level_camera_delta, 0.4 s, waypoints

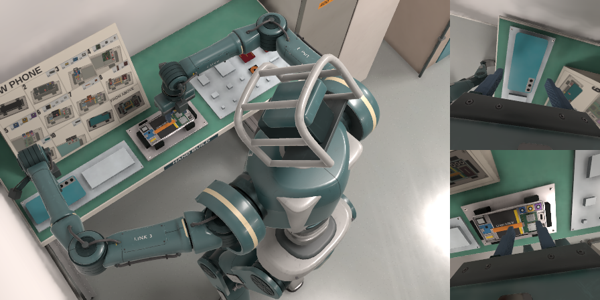R -87 1665 938, 0 100 0, 80 0 60, 43. L -423 1648 677, 0 100 0, -59 0 80, 88. Base. Camera 1725, 3 90 44, 100 -4 0

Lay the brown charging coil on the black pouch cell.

R614499591500501499500 L500500500
